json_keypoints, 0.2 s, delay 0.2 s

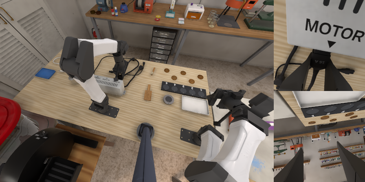R 279 -326 128, 87 19 -45, -22 98 -2, 75. L 302 270 57, 9 0 -100, -7 100 0, 32. Camera -96 20 629, 49 15 -86, 30 -95 0
{"right": {"points": [174.0, -349.0, 181.9, 289.1, -372.6, 128.5, 268.1, -280.0, 126.7]}, "left": {"points": [290.9, 269.9, 176.2, 299.9, 296.4, 56.7, 303.7, 244.4, 56.8]}}

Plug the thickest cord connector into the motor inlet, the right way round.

{"left": {"points": [281.2, 269.9, 179.5, 292.9, 289.5, 59.8, 296.1, 247.5, 60.7]}}
